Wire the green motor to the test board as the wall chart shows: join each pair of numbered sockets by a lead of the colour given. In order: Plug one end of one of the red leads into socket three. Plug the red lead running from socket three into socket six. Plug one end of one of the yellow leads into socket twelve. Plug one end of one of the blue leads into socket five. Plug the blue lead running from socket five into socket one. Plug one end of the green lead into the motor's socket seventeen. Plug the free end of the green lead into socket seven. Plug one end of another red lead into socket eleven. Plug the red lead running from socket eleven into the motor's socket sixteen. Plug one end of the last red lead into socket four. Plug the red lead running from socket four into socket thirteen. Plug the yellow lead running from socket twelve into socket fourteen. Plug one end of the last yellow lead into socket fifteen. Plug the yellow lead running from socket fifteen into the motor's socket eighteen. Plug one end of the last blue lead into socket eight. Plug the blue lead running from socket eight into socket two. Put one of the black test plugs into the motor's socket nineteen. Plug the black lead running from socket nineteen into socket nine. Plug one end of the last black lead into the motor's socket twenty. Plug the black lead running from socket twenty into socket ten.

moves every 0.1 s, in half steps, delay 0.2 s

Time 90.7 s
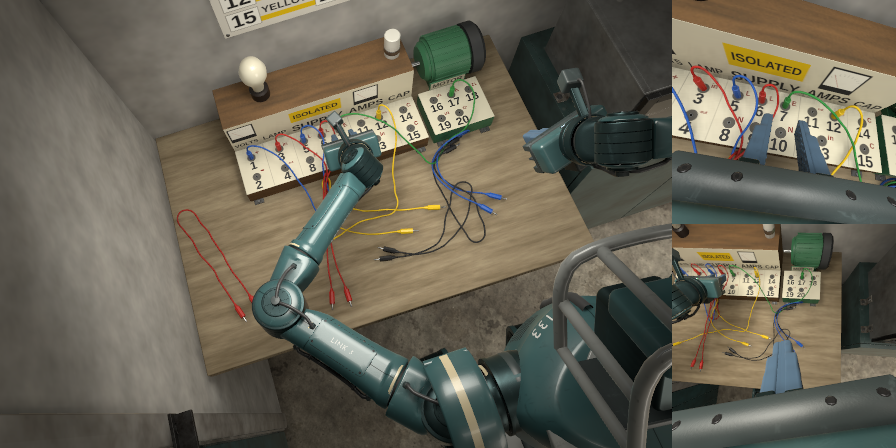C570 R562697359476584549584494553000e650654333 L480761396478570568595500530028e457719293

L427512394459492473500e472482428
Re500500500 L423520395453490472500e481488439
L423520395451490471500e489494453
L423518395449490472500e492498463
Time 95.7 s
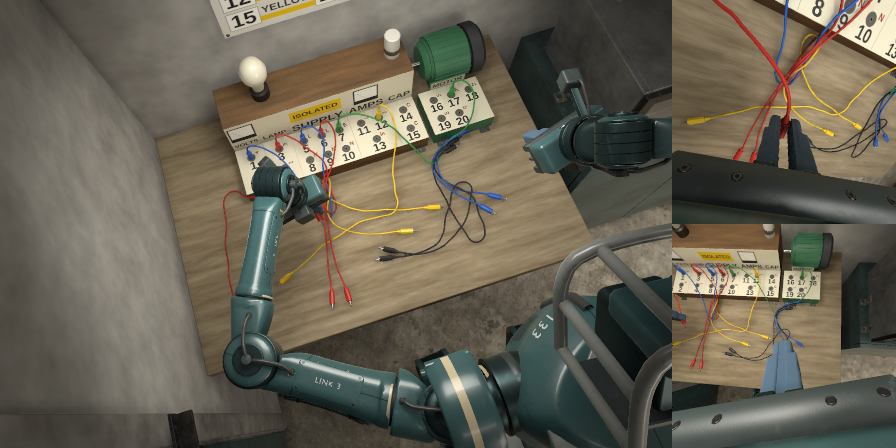C570 R561697359476584549584493553000e650653333 L468764357522596517590473535011e449716273

L561476597575520521500
L554480601575516526500e504518511
L546484603574514529500e510522529
L536488611569510532500
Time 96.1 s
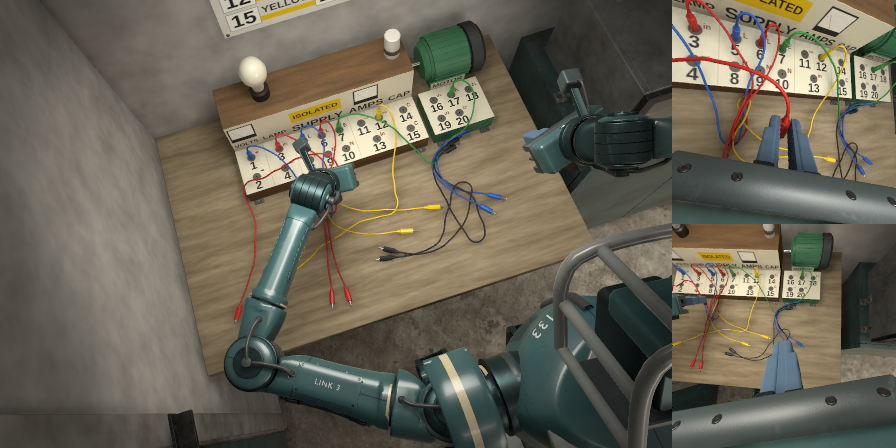C570 R561697359476584549584493553000e650653333 L481758377516577561597475506011e449719272

L527496618561506529500
L519512628542504520500
L508534625520502511500
L500556595e551532577
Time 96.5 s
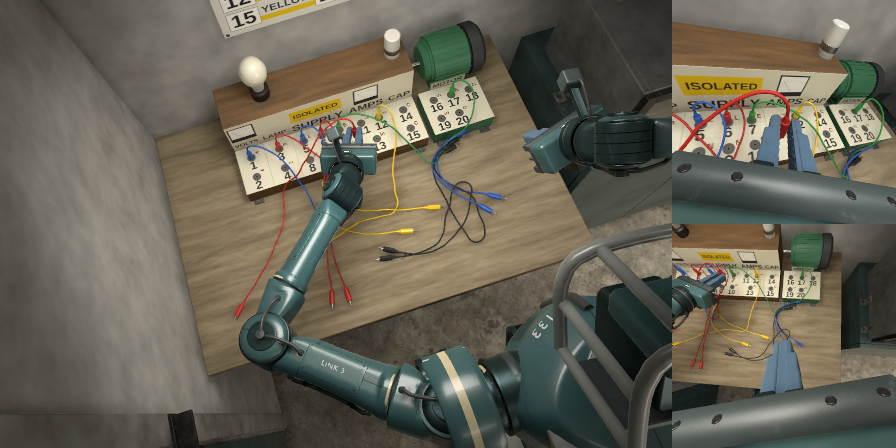C570 R561697359476584549584493553000e650653333 L488756398509548587600494493011e452726281

L498572557e539536544
L496564525e526536522
L496548509e515524510
L497524502
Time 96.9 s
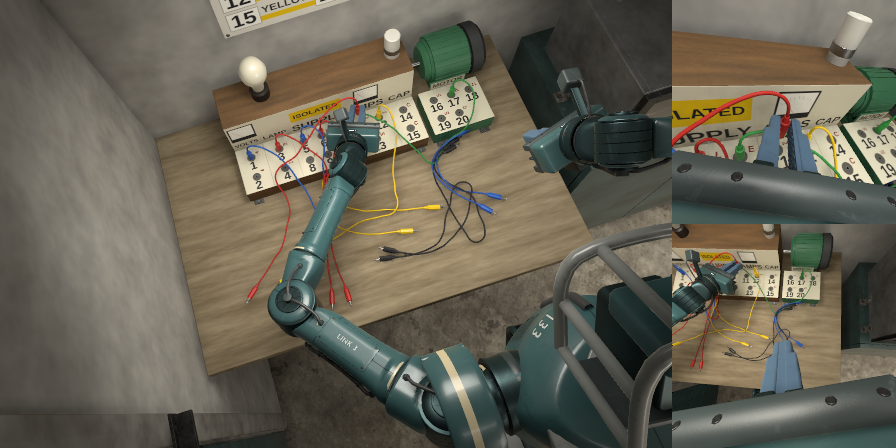C570 R562698359476584549584493553000e650653333 L489768418508541591600500491011e462733297

L500512500
hold
hold
hold
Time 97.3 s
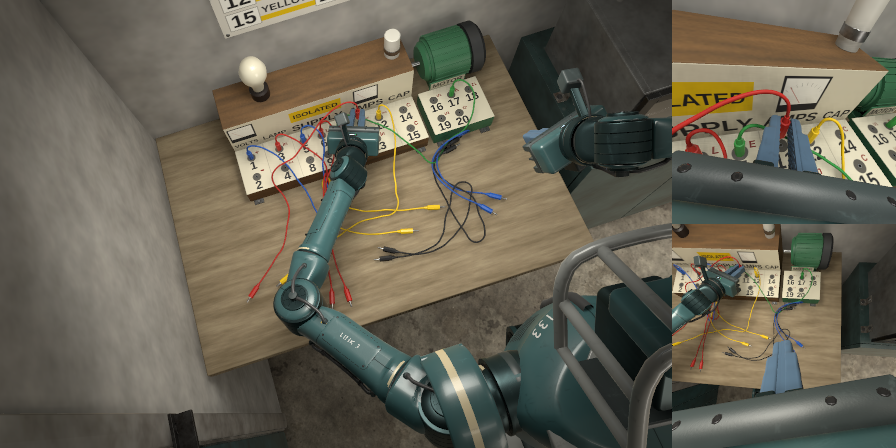C570 R561697359476584549584493553000e650653333 L489773419508541591600500492011e464737298

hold
L504504500
L507510500
L507514500
L503516501
L500518500
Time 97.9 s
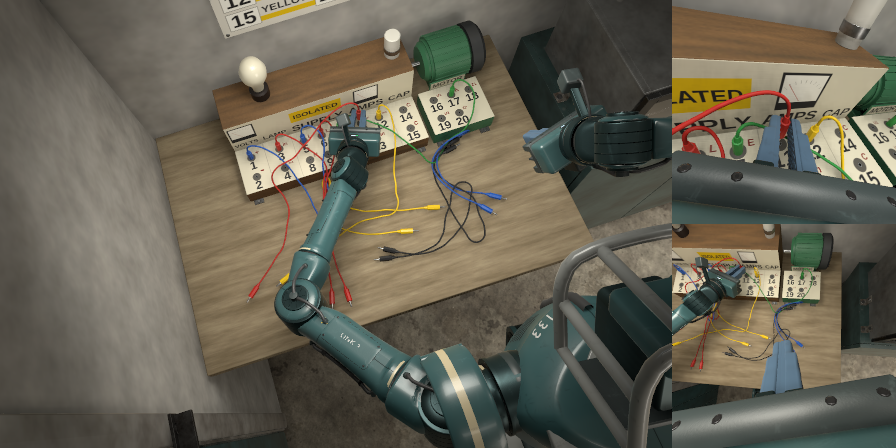C570 R561697359476584549584493553000e650653333 L490774419508541591600500492011e465738298

L500520500
L500514500
hold
hold
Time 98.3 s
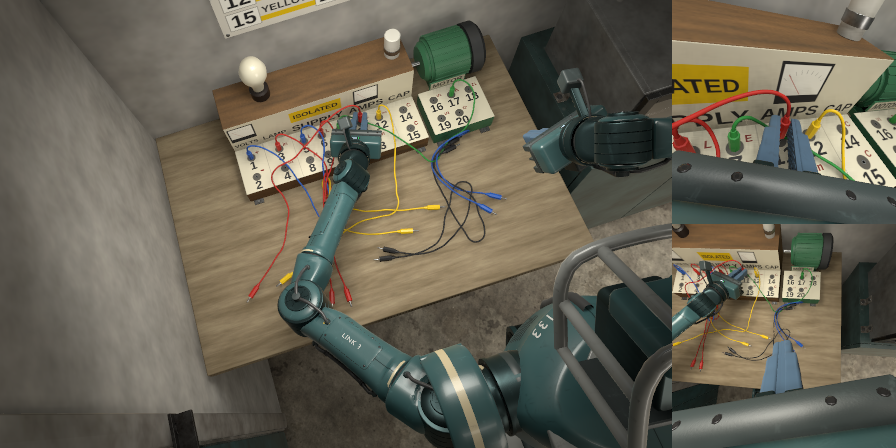C570 R562697359476584549584493553000e650653333 L490777419508541591600500491011e466740298

L497508499
L497510499
L496518498496498500500
L495526499494498501500
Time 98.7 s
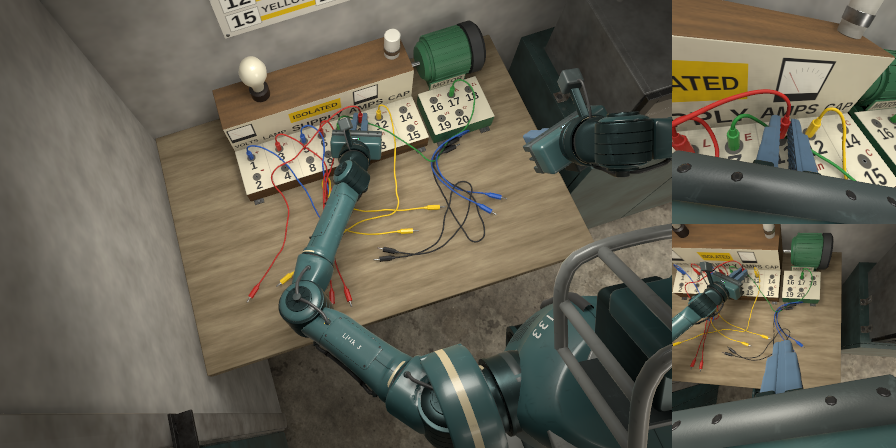C570 R562697359476584549584493553000e650653333 L490777419508540591600500491011e466741298

L494534497492498502500
L493538495
L494538494497498499500
L493534495500498500500
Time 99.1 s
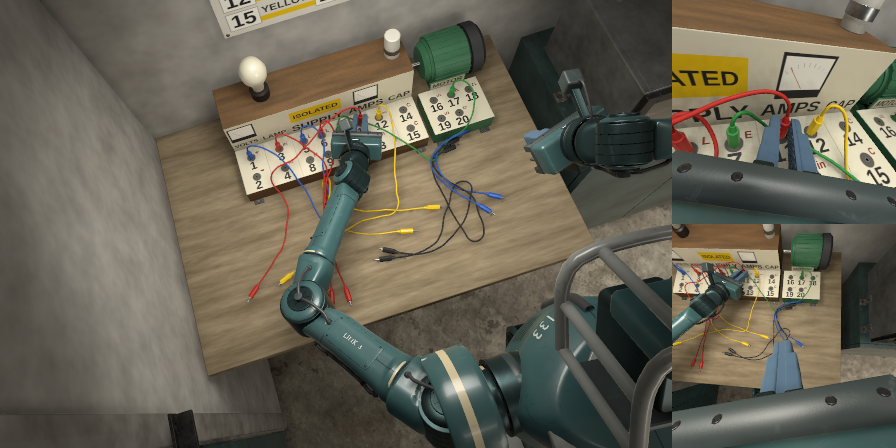C570 R562697358476584549584493553000e650653333 L490778419508541591600500492011e467741298

L494532497488498503500
L493534500476498502500
L493532500482496501500
L493530495497496502500
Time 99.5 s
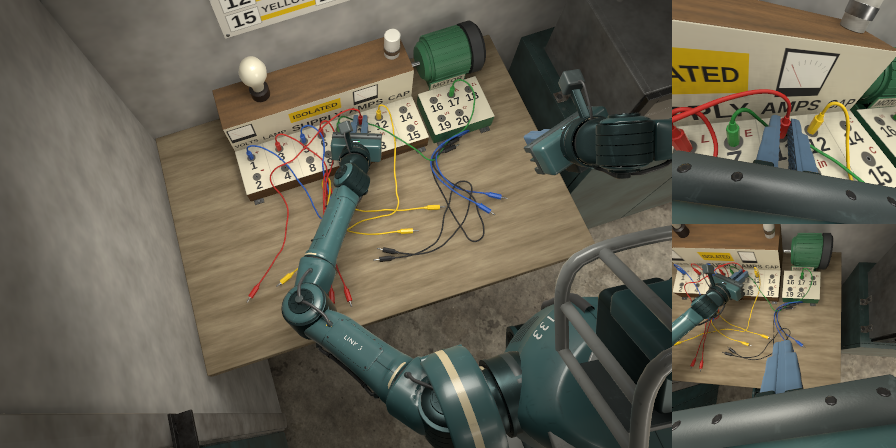C570 R562697358476584549584493553000e650653333 L490779419508541591600500492011e467743298

L495516496503500501500
L497502499503502501500
L498498501501500502500
hold
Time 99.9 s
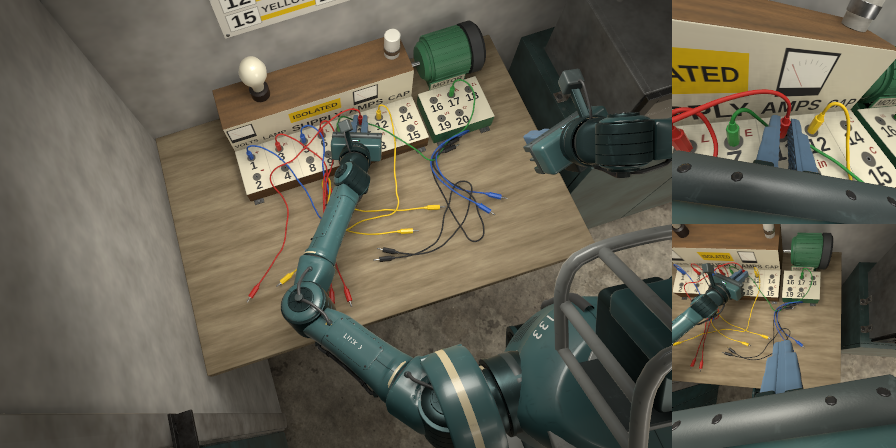C570 R562697358476584549584493553000e650653333 L490779419508541591600499492011e467742298

hold
hold
L498500501500500500510
hold
hold
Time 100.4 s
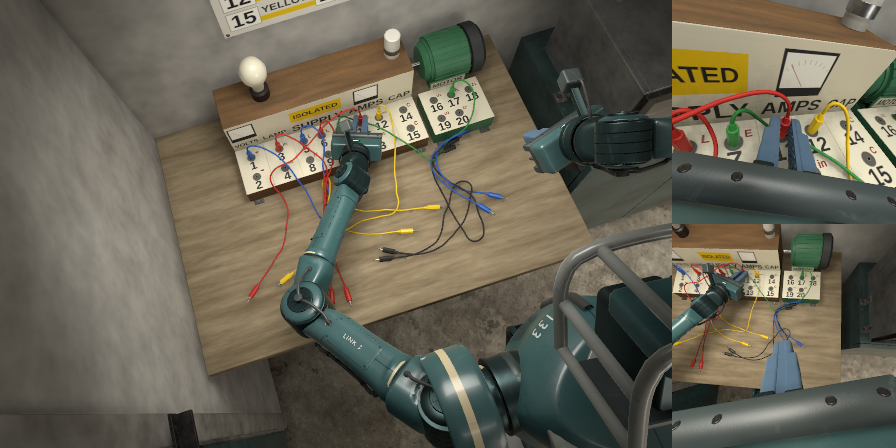C570 R562697359476584549584493553000e650653333 L490779419508541591600500492011e467743298

L502500499498498501500
L500502496488490500500
L499504491477482500500
L501506490468476500500
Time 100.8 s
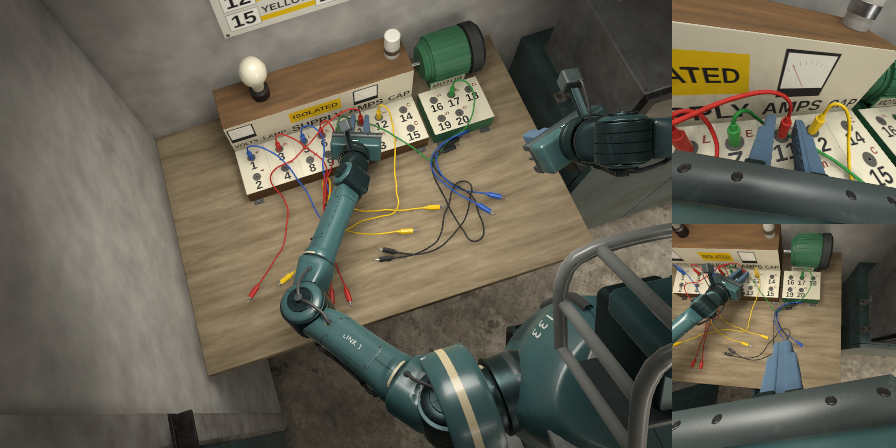C570 R561697359476584549584493553000e650653333 L490779419507541591600500492021e467742298

L504512491466474501500
L501514495477482500500
L499514498
L499508505
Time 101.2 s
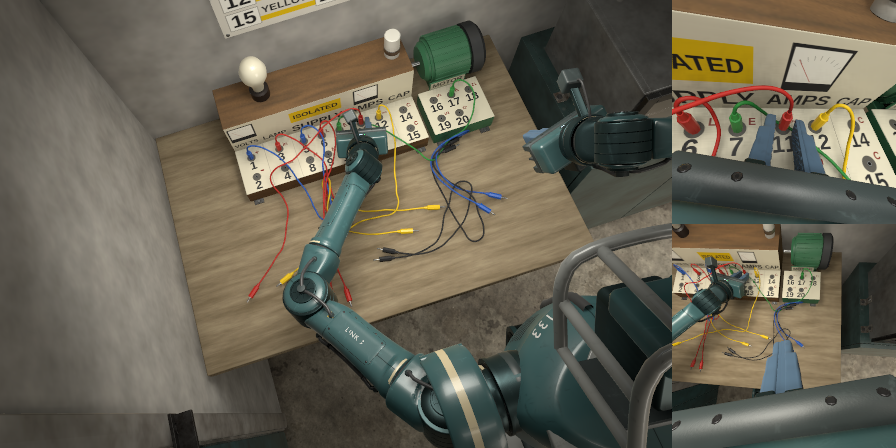C570 R561697359476584549584493553000e650653333 L490780417493558581600500508021e469739303

L498504513
L498500520
L499500522
L497500523
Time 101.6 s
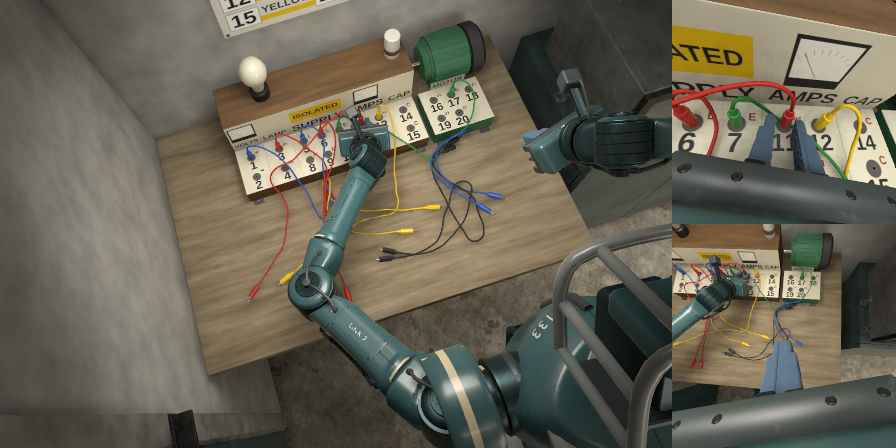C570 R561697359476584549584493553000e650653333 L490782418491562578599500511021e471739305

L496500521
L498500517
L501500506
L500488496
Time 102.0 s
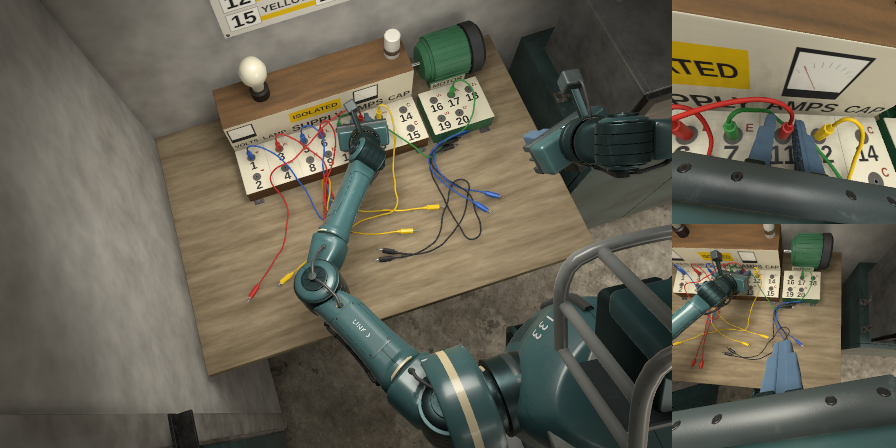C570 R561697358476584549584493553000e650653333 L489782422491562578599500511021e473738308

L501480490
L500482484
L502492480
L501500486
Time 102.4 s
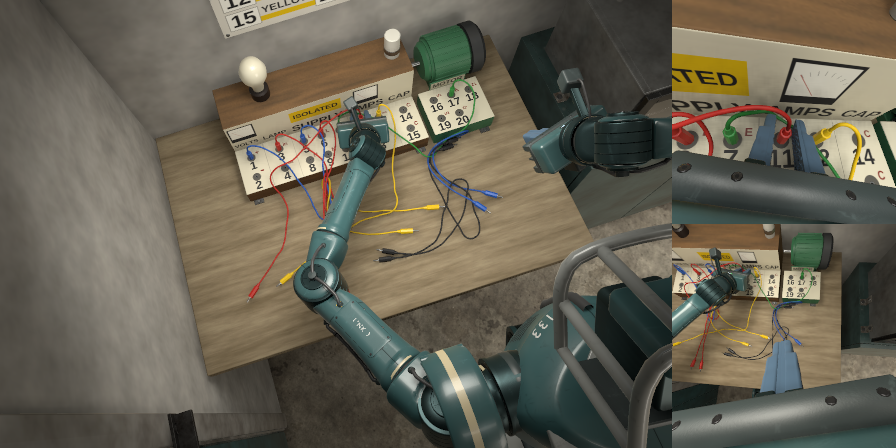C570 R561697359476584549584493553000e650653333 L490780422491561578599500511021e473737307

L501502495
hold
hold
L502500499498502501479
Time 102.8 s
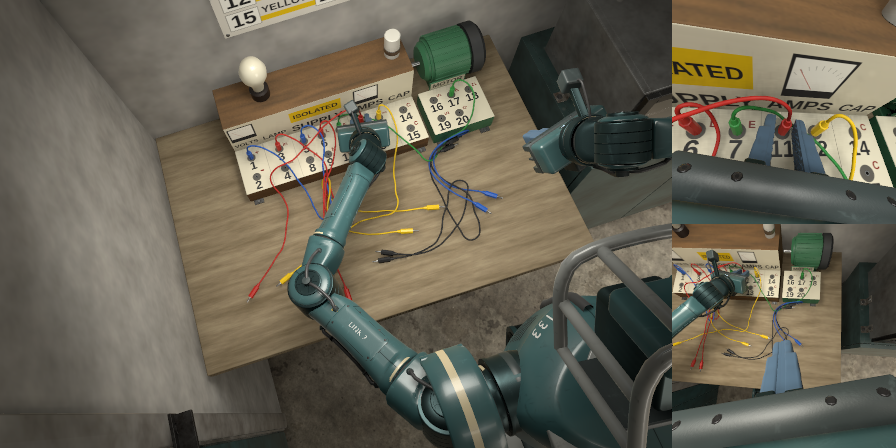C570 R561697359476584549584493553000e650653333 L490779419491561578599500511021e471737305

L502504499
L499516498498500501500
L498530497496498500500
L495540496493498500500
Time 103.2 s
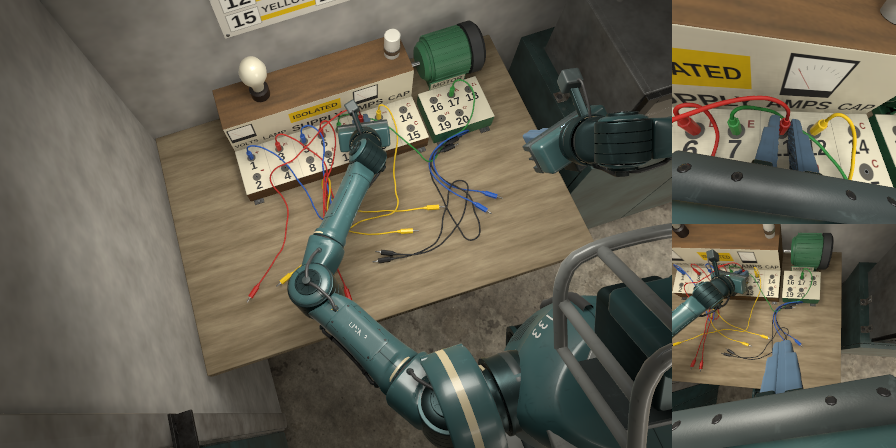C570 R561697359476584549584493553000e650653333 L490779419492562578599500511012e471737305

L494546494490498499500
L493548492496498500500
L495548491498498501500
L494546494486498499500
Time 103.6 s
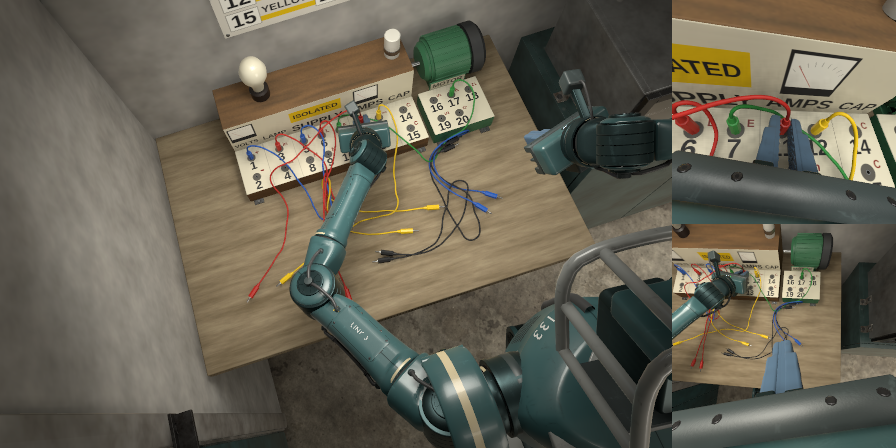C570 R562697358475584549584493553000e650653333 L490780419491561578599500511011e471738305

L495544496473500497500
L494544494478500499500
L494538494494498501500e501502502
L497520495501498502500
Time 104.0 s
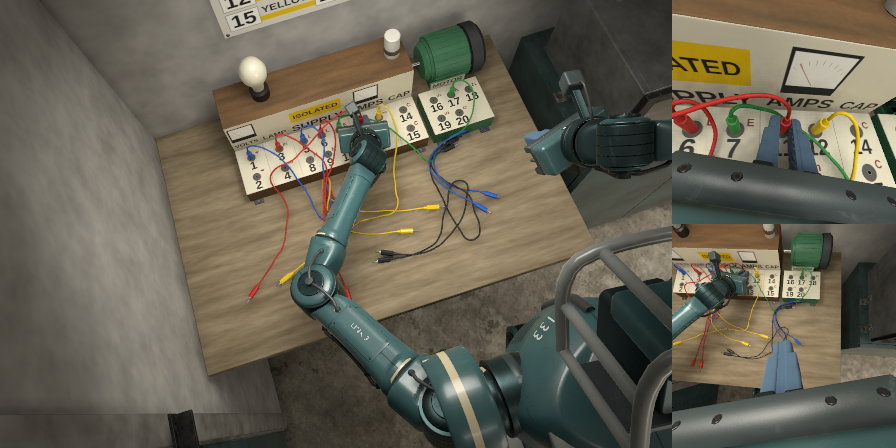C570 R562697358476584549584493553000e650653333 L490780419492563577599500511011e472738306

L499500498503500501500
L500496500
hold
hold
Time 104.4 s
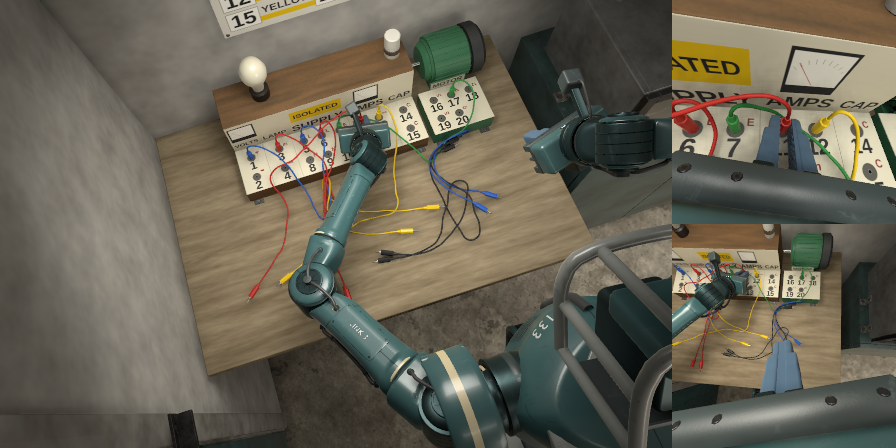C570 R562698359476584549584493553000e650654333 L490780419491562578599500511011e471737305

hold
hold
L500498500500500500510
L500500500500500500513
hold
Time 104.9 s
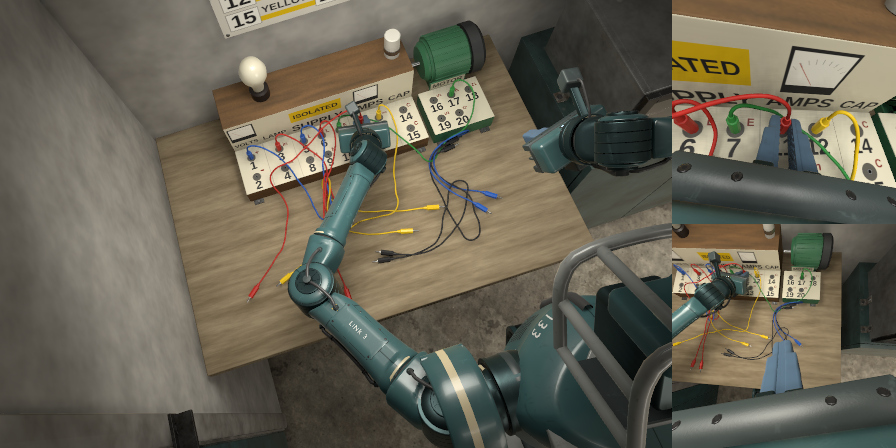C570 R561697359476584549584493553000e650653332 L490780419491562578599500511011e471737305

L501502497
L502492487
L502478471
L505452449496502500500
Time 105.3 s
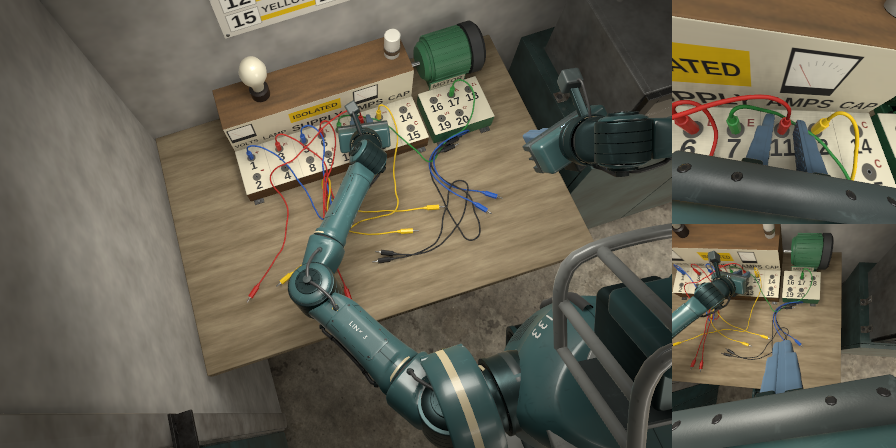C570 R561697359476584549584493553000e650653333 L490780419491562578599500511024e471737305

L507428431493500500504
L507410431487500498500
L506410439483500498500
L505428458486502499500e482448489
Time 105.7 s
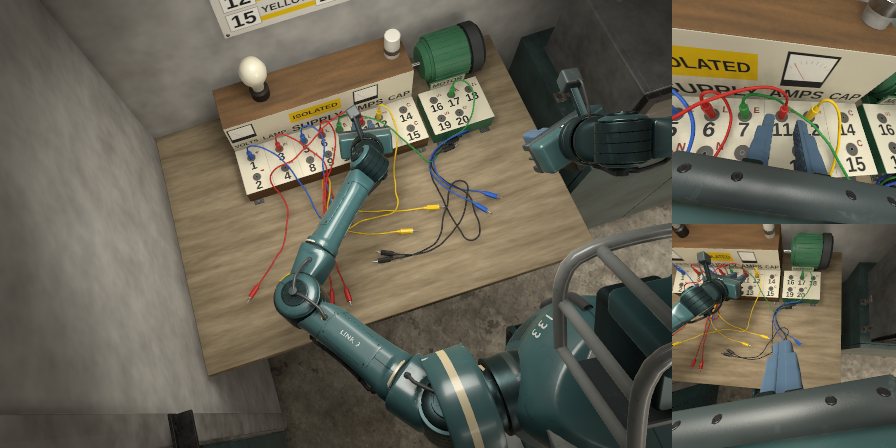C570 R561697359476584549584493553000e650653333 L491771409492564577599501511026e464733299

L503454473491502501500e489464493
L502478487496500500500e496486498
hold
hold
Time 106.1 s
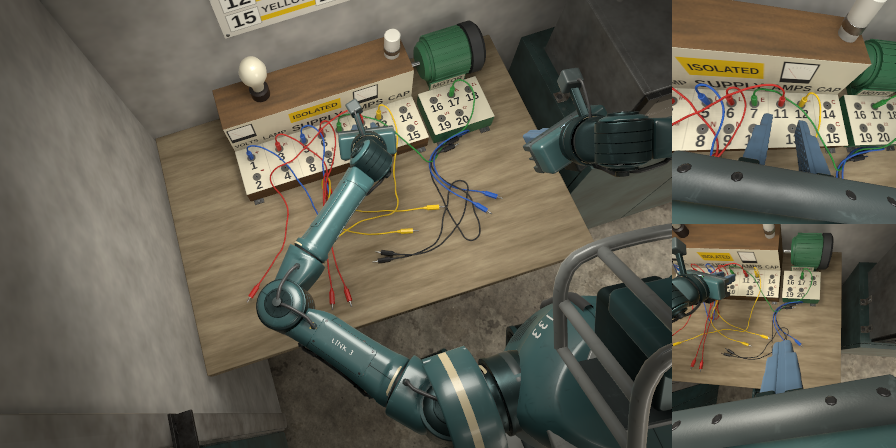C570 R562697359476584549584494553000e650653333 L492756399492570571599501510028e459724295

hold
L489502488
L477504472497500502500
L455510445488502507500
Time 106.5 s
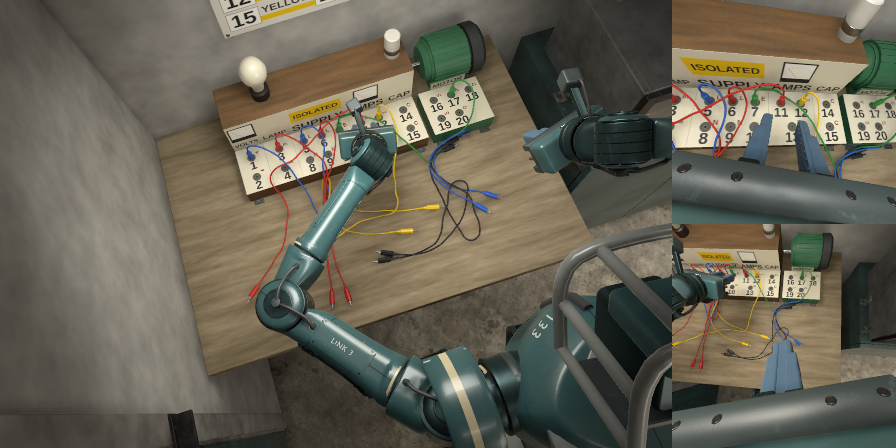C570 R561697359476584549584493553000e650653333 L493755399492571570599501510028e459724296

L437516423478506513500
L423518406464512521500
L419518399452518528500
L419518399443520529500
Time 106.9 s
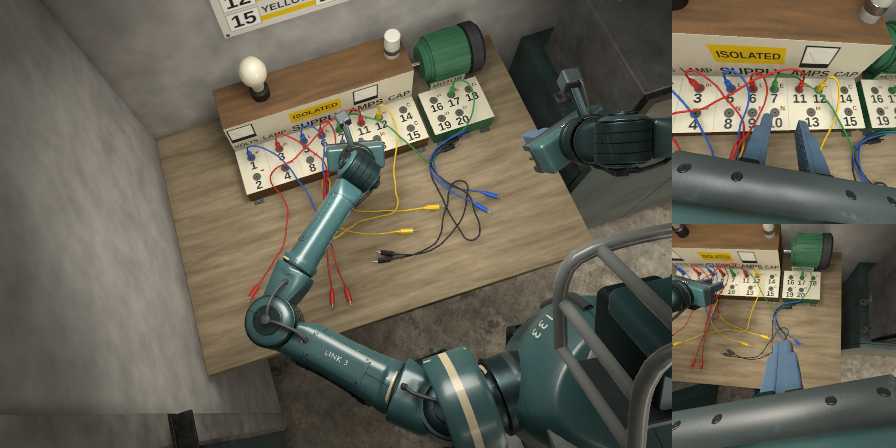C570 R561697359476584549584494553000e650653333 L484757388490576564599507508028e454722287

L419518399439522526500
L416518399437524523500
L416518399437524518500
L416518399435526515500e495484487
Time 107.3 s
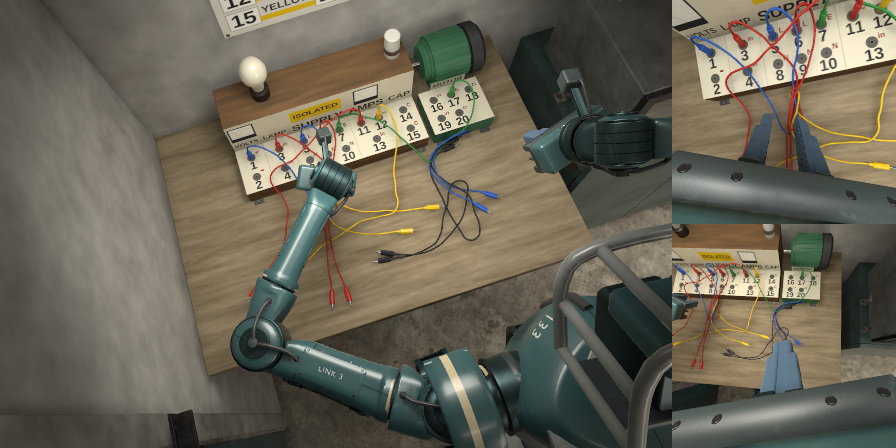C570 R562697359476584549584494553000e650653333 L467761367480592534596525488028e451718279

L417518400435526512500e495486491
L415518401435526508500
L418522402435524503500
L421540407443520501500
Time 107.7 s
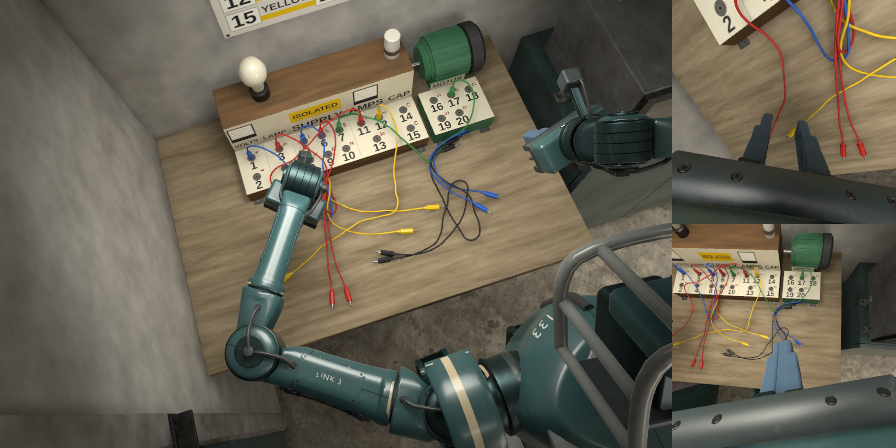C570 R561697359476584549584494553000e650653333 L450764346472596495589523460028e450715275

L430562416455514498500
L450576437471508498500
L470578464
L488560486
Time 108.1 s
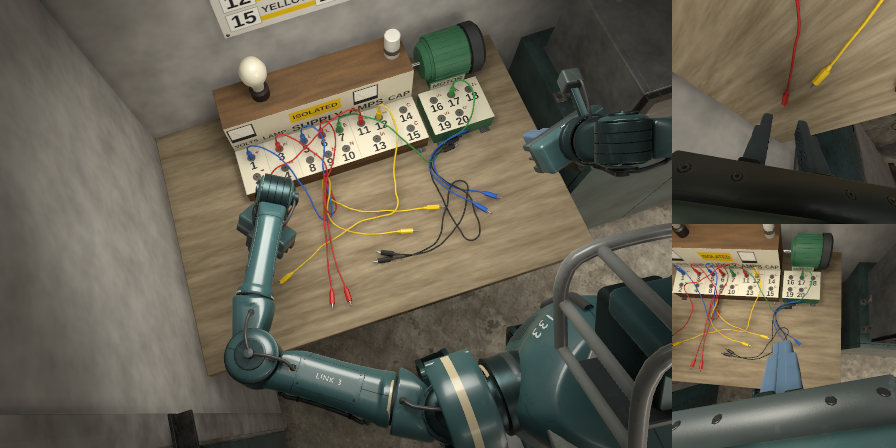C570 R562697359476584549584494553000e650653333 L434773326469587461581503442028e449717273

L497540495
L500518500
hold
hold
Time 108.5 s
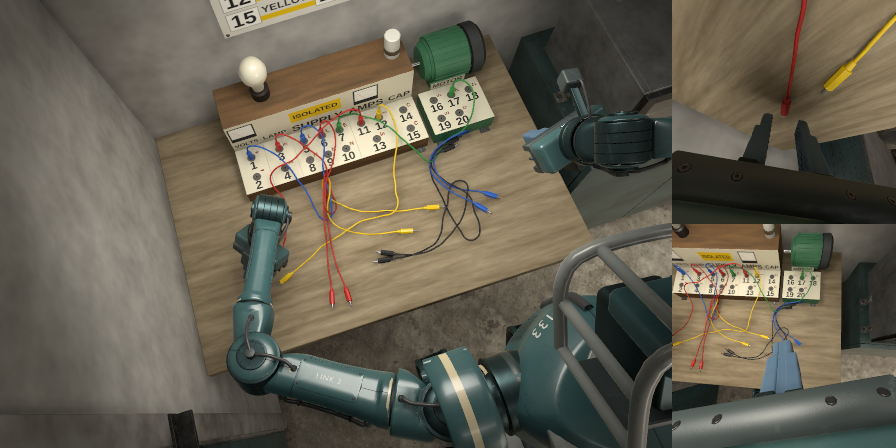C570 R561697359476584549584493553000e650653333 L430786321469585457581500441028e449721272

L497514495498494501500
L491528489498490501500
L491536489500490500500
L493534492500492500500
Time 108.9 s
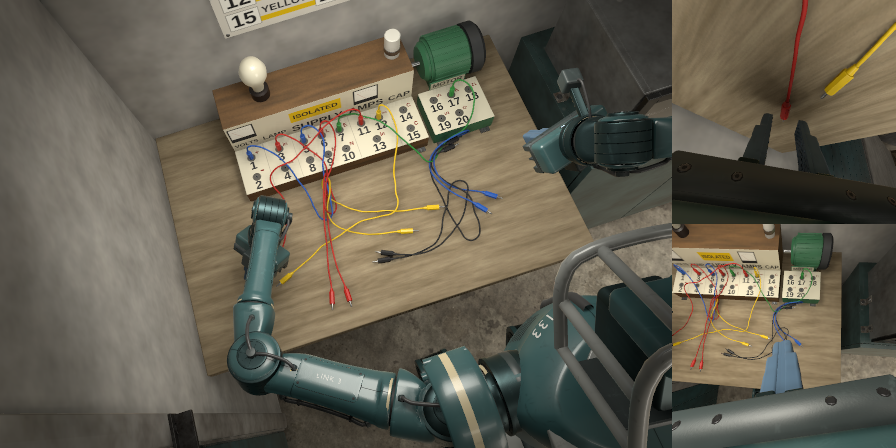C570 R562697359476584549584493553000e650653333 L430787321469585457581500442028e449721272

L497526495500494500500
L499516498
hold
hold
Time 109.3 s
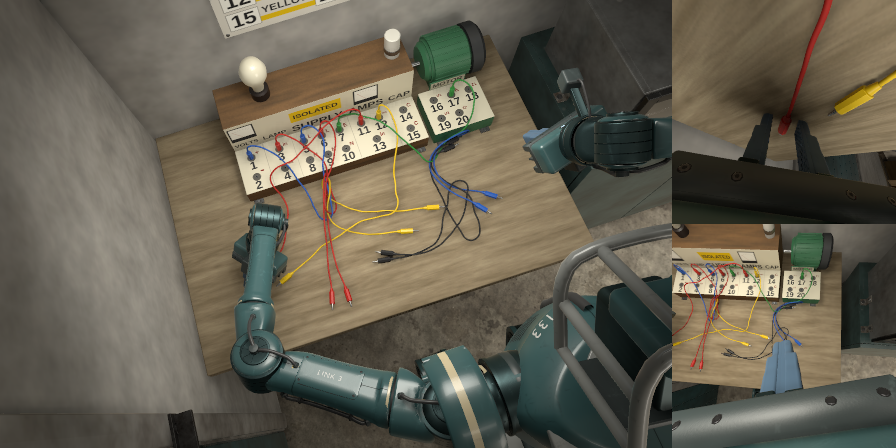C570 R561697359476584549584493553000e650653333 L428794319472584454585500447028e450724273

hold
L499506498500500500472
hold
hold
L502506496
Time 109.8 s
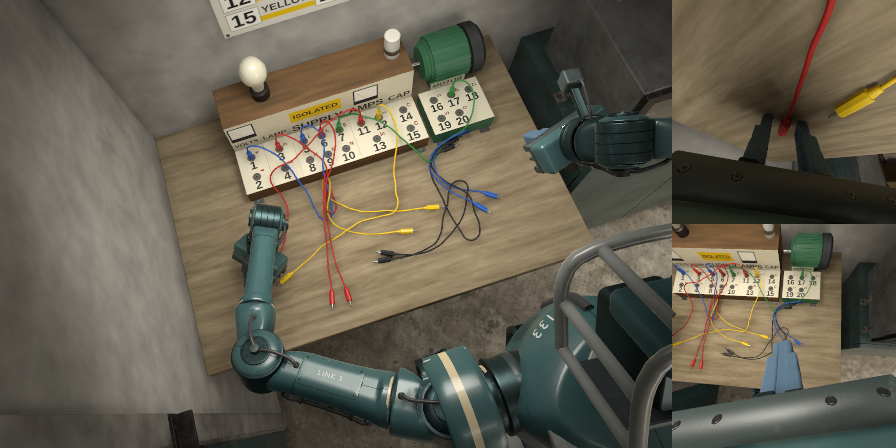C570 R562697359476584549584494553000e650653333 L428794319471585455585501447024e450724273

hold
hold
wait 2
L504488502
L509468508
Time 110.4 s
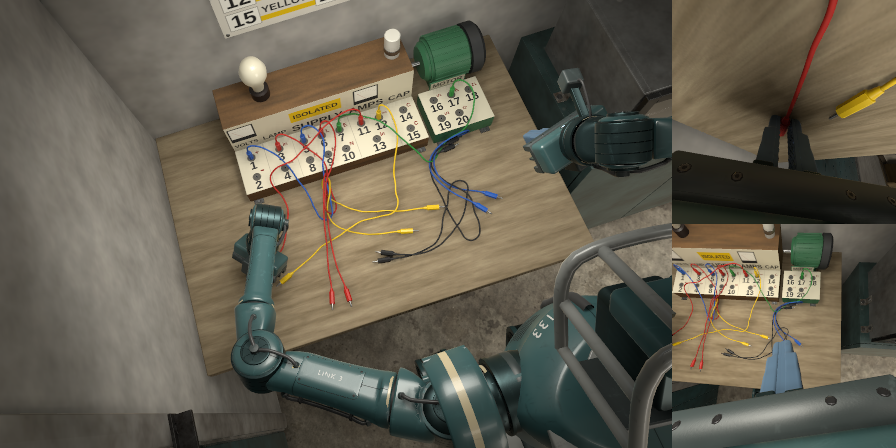C570 R562697359476584549584494553000e650653333 L428794319471585455585501447011e450724273

L516432520501500502500
L528408532504500502500
L550404550512498500500
L570416566518496499500e506466527
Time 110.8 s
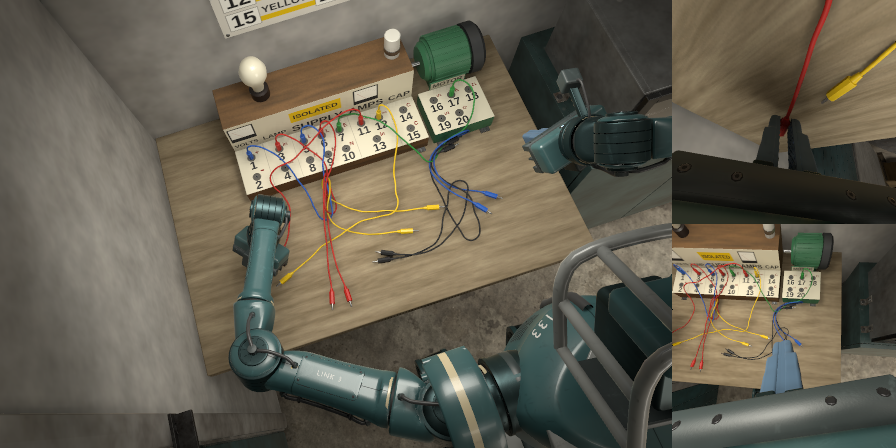C570 R561698359476584549584493553000e650653333 L430787321471585455585501447011e449722274

L589438573529496497500
L602460577537494497500
L611476576544492493500
L611482576546490492500
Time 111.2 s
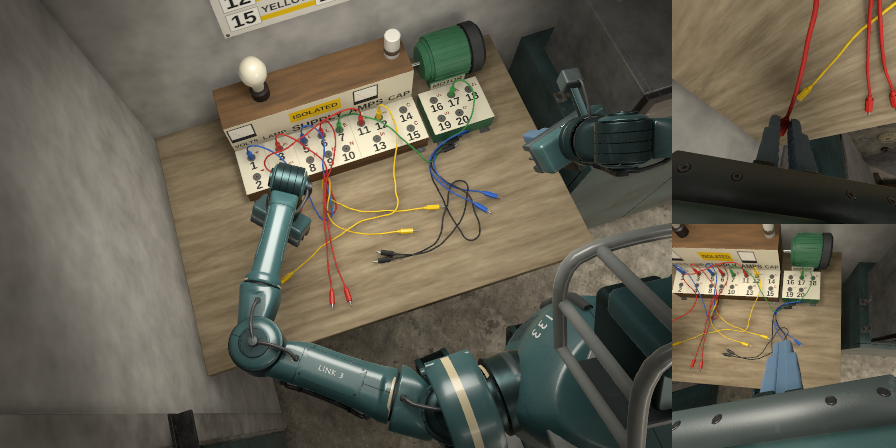C570 R562698359476584549584493553000e650654332 L446769336473591470586509450011e450716278

L614484577548490491500
L614484577550490490500
L616484576550490487500
L613484575549490485500
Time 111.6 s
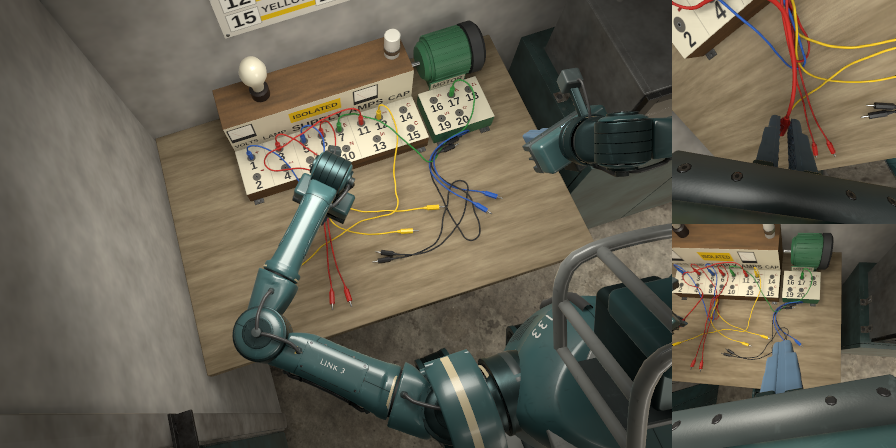C570 R561697359476584549584493553000e650654332 L470765353478598501590520461011e452716283

L615486574550492483500
L615486574550492483500
L615486574549492481500e528518544
L615486574548492479500e532520546
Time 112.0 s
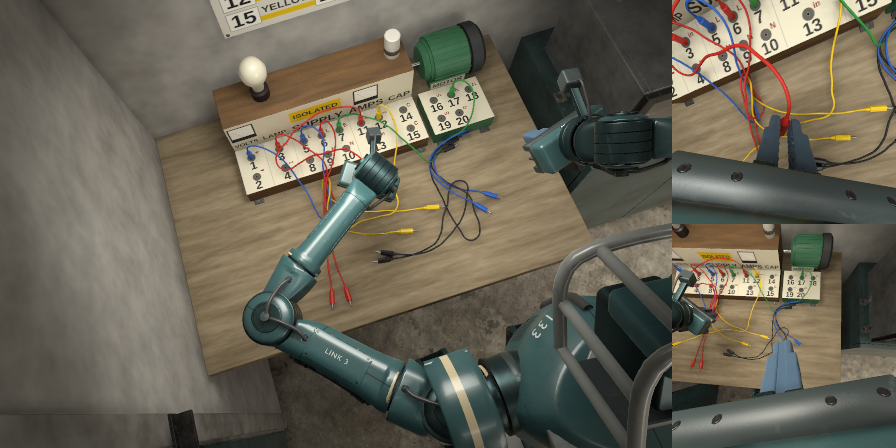C570 R561697359476584549584493553000e650654332 L491762367486594530594522474011e455718289

L613488575549494476500e537526548
L611492579549494476500
L595492593546494476500
L578494610543496478500
